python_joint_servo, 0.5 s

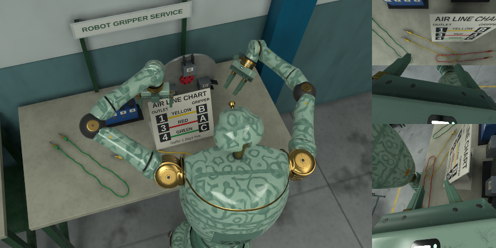R joints 105 21 -98 59 -71 116 -118, 500 -58 286, -54 54 -65, 81 55 -21, 50. L joints 145 60 -110 117 164 -124 99, 376 278 366, 0 0 -100, 0 -100 0, 110. Torso joints 325. Base. Camera -507 252 1647, 52 -6 -85, -7 -100 3
right.servo_j([1.834, 0.362, -1.708, 1.034, -1.233, 2.033, -2.061])
right.gripper.move(0.050)
left.servo_j([2.532, 1.042, -1.913, 2.041, 2.855, -2.157, 1.724])
left.gripper.move(0.110)
torso.move(0.325)
base.move(0.000, 0.000, 0.000)

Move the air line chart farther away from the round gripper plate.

right.servo_j([1.548, 0.323, -1.616, 0.835, -1.039, 1.836, -1.778])
